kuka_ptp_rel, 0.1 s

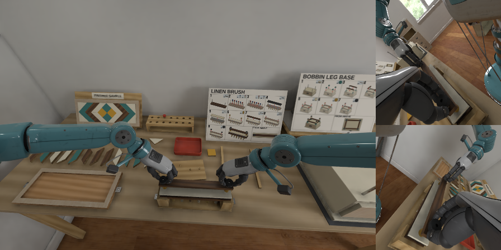R joints 97 48 -122 113 94 -26 -24, 391 -129 921, 0 -1 -100, 17 99 -1, 19, tips 16 30 124, 22 65 125, 4 63 125. L joints 83 45 -103 106 103 -44 -48, 391 108 923, 0 1 -100, 12 99 1, 19, tips 13 -29 124, 21 -65 125, 4 -62 124. Torso joints 362. Base. Camera 134 5 1425, 74 4 -67, 5 -100 0

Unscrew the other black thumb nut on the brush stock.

R: PTP_REL {A1 -3.30, A2 -0.79, A3 4.91, A4 -3.08, A5 4.51, A6 -6.47, A7 -10.79}
R: GRIP(4.2)
R: SET_thumb({thumb_x 0.2, thumb_y 1.8, thumb_z -0.5})
L: PTP_REL {A1 0.36, A2 1.25, A3 -1.09, A4 3.49, A5 -10.67, A6 2.53, A7 15.45}
L: GRIP(4.2)
